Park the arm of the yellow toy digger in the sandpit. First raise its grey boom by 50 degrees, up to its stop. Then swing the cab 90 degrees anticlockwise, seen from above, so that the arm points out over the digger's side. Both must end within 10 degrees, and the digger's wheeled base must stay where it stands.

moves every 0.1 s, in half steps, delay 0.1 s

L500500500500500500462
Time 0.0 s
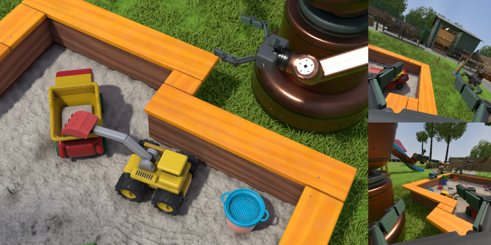C554 R540788633510507401406467488138e621764705 L543763520419507558557486581138e677727494

L492504498499496498500
L481508496494492494500
L462516493491484489500
L447524491486478485500
L433530488483472480500
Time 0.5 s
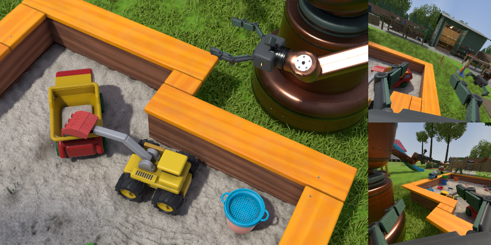C554 R540788633510507401406467488138e621764705 L539765520416512553552487585114e676727494

L425534487481468479500
L421534484480464477500
L420534483480464477500
L418532484479464475500
L418534484479464475500e372494390
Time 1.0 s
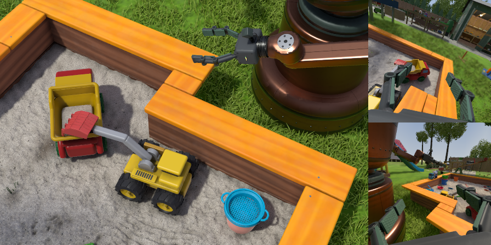C554 R540788633510507401406467488138e621764705 L522773517410532528528493596100e667730486

L420536483479464475500
L421536482478464476500
L421536482478464476500
L421536482479464475500
L421536482478464474500e347564511
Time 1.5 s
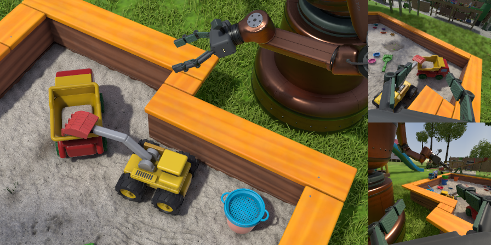C554 R540788633510507401406467488138e621764705 L504780513413550498501506600100e637733467

L421536482478464474500
L423536483478464474500
L423536483479464475500
L424534485479464475500
L422534486479464475500
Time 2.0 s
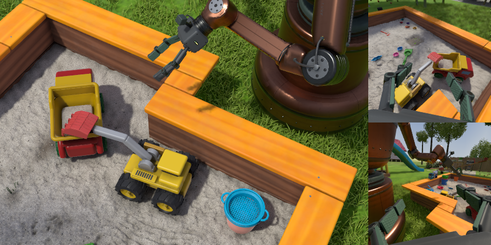C554 R540788633510507401406467488138e621764705 L486789509428562467477523595100e605747474

L422532486479464475500
L422534486479464475500
L422532486480464477500
L422534486482464476500
L428530487483468478500
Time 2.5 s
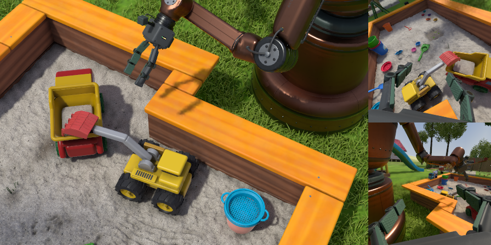C554 R540788633510507401406467488138e621764705 L469796506453565441459543580100e575756492

L436526489484472479500
L450520492487478484500
L462514493491484489500
L478510495494490494500
hold
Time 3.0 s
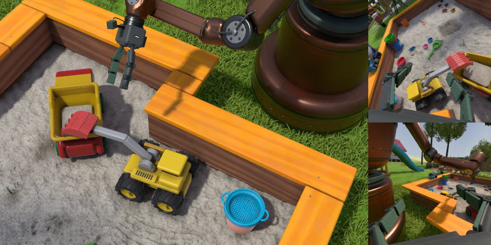C554 R540788633510507401406467488138e621764705 L456801504474563427452557566100e552753511

hold
hold
hold
R500504500 L502504499500500500500
R502516499e499512510 L502518499e498518497
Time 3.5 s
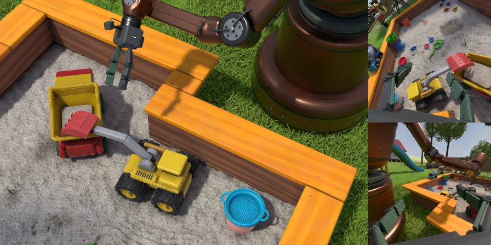C554 R540788633510507401406467488138e621764705 L456802504475563426451558565100e550752513

R502534499e498528518 L503538501499500498500e495536492
R503552501499500498500e497542521 L503556501e490552485
R500564500499500498500e495548518 L500566500e490556485
R503562501e495548515 L500562500500500500500e490554485
R500556500e495548515 L500556500e490554485
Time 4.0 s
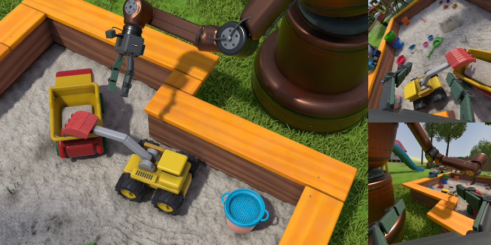C554 R540798633510507401406468488138e620770708 L456812504476563426452559565100e549760511

R500550500e498548516 L500550500e490554485
R500550500e496548517 L500550500e490554485
R500550500e496548517 L500548500e489554483
R500550500e496548517 L500548500e489554483
R500548500e496546517 L500548500e489552483
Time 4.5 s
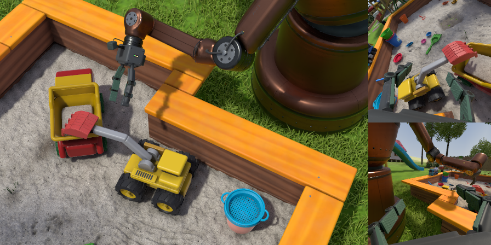C554 R540810633510507401406468488138e619781711 L456824504476563426452559565100e547772508

R500546500e496544519 L499544498e488550482
R500538500e495542522 L497534499e486546478
R500526500501500502500e496534524 L498522501501500502500e486536478
R498510501e498516518 L498508501e489518483
Re498504511
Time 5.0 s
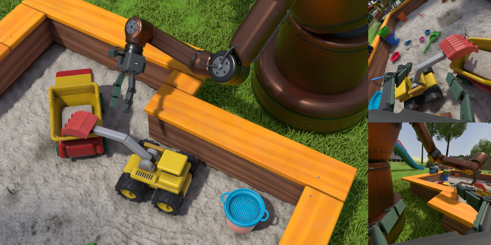C554 R540819633510507401406468488138e618790716 L456832504476563426452558565100e545783503

R500498500 L499496498
hold
hold
hold
L497514488
L492528472498500501500
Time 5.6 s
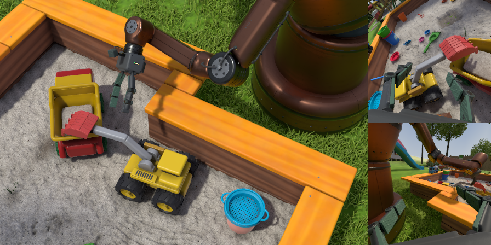C554 R540818633510507401406467488138e618791717 L456832504476563426451558565100e544783502

L486548449494500502500
L482560435489500505500
L478566426485502507500
L473564422484502508500
L475556428487500509500
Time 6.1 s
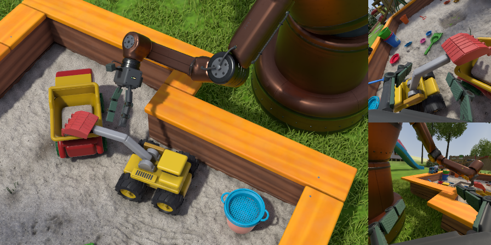C554 R540818633510507401406467488138e618791717 L452842493475558423450561562100e544783502

L480544439492498510500
L485530455498496511500
L489518469503496512500
L494510483505492516500
L497504492507488522500
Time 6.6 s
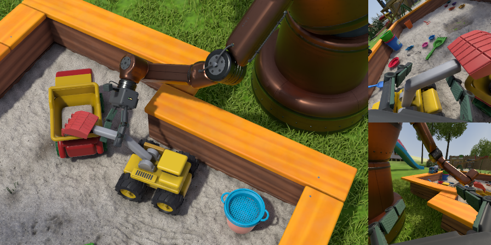C554 R540818633510507401406467488138e618791717 L448851480473551419444561557100e542783504

L499506498507488522500
L501508502509492521496
L501514502509496521500
L505522504510498522490
L504530507513496527500
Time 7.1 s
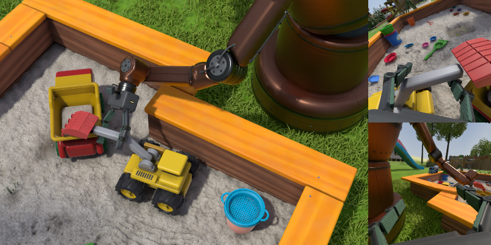C554 R540818633510507401406467488138e618791717 L448852479471551419433550555100e543784505

L505534508516496532500
L507532510521496536500
L510526508523496542500
R499500498 L515514505526496552500
L519506504531498559500
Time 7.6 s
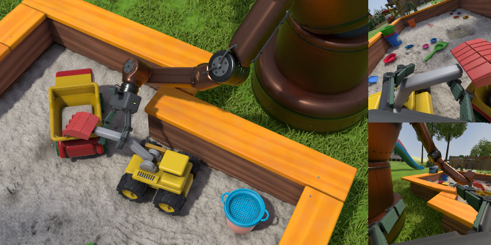C554 R540818634510507401406467488138e618791717 L449851478469549418431548555097e545784504

L525502503533498562500
L530502502532500565500
L533502500533500567500
L537502498533502569500
L538504497533502567500
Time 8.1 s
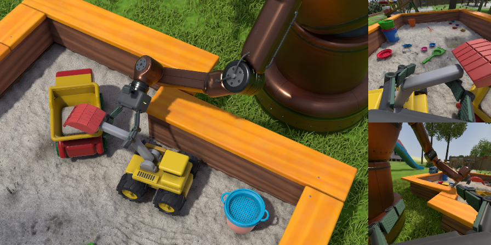C554 R540818634510507401406467488138e618791717 L454843476459548422422526557094e556783492

L540508496532502565500
L543516493529500560500
L547522491529498555500
L541526493527498549500
L533530495525498543491
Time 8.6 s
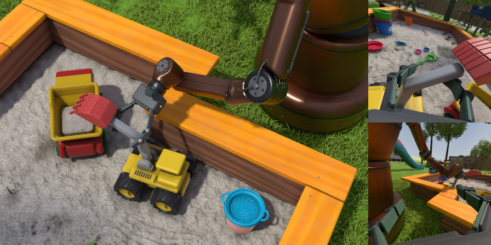C554 R540818634510507401406467488138e618791717 L462836474444542429421497561089e572780481

L521536499
L513540501
L505542504516496525496
hold
hold
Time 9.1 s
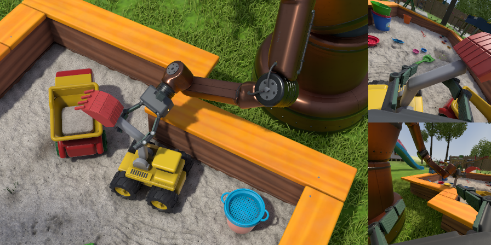C554 R540818633510507401406467488138e618791717 L465835473439540432422484561086e578779479

hold
hold
L500500500502500503500
hold
hold
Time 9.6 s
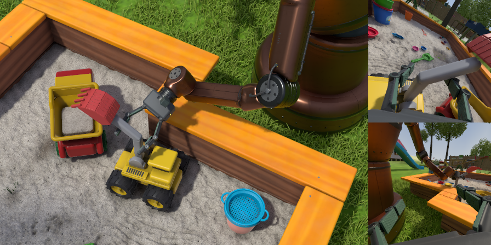C554 R540818633510507401406467488138e618791717 L466840473437538432423475558089e580781480

R500500500 L494492502495502496510
L487482501491504489500
L476472504486506483500
L474470505485506481500
L474474505492500491500
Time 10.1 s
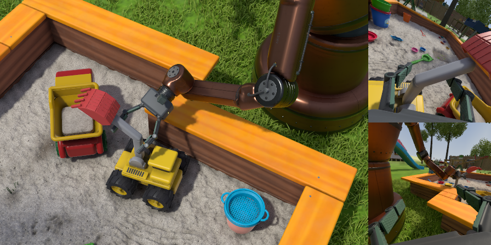C554 R540818633510507401406467488138e618791717 L464837473437538432423482561100e577780480

L481480503502494503496
L489490502510490512500
L498498501513492516491
L504506500513494516500
L512512497510496515500
